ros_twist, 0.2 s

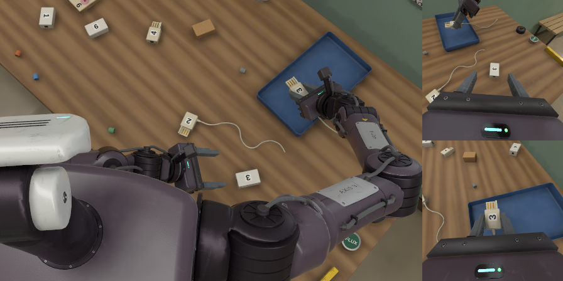R 572 -356 85, 54 44 -72, 62 -78 0, 34. L 323 -157 130, 24 -74 -63, -95 -31 0, 70. Base. Camera -19 -172 1321, 33 3 -94, 10 -99 1

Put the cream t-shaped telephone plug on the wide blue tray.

right_twist: {linear: {x: 0.047, y: 0.001, z: -0.133}, angular: {x: -0.02, y: 0.02, z: -0.37}}
right_gripper: {position: 0.000}
left_twist: {linear: {x: 0.000, y: 0.000, z: 0.000}, angular: {x: 0.00, y: 0.00, z: 0.00}}
left_gripper: {position: 0.070}
cmd_vel: {linear: {x: 0.000, y: 0.000}, angular: {z: 0.00}}
